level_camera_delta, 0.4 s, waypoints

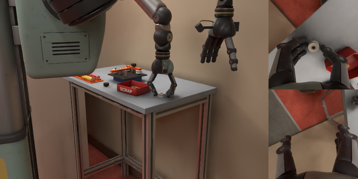R 291 170 903, 0 100 0, -29 0 96, 126, tips 0 -75 145, 23 74 147, 0 74 147, -23 74 147. L 114 334 1093, 0 100 0, -100 0 6, 38, tips 0 28 145, 23 -26 146, 0 -27 147, -23 -27 146. Base. Camera 353, 0 28 96, 100 1 0

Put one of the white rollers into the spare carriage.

R500500500500500500500 L500499500500500500491t500497500i500502500m500504500r500501500 B500500500
